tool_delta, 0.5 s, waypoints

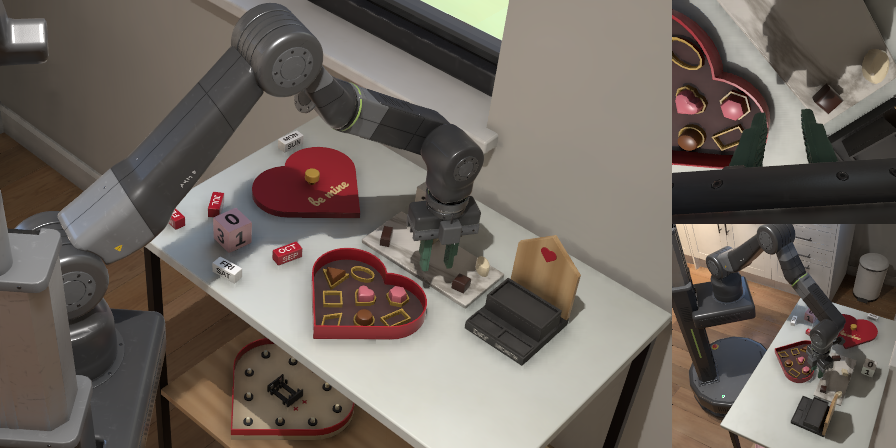R 243 1280 1393, 0 100 0, 97 1 24, 32. Base. Camera 1360, 4 65 76, 100 -6 0

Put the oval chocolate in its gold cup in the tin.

R533595509499500500500 B500500500
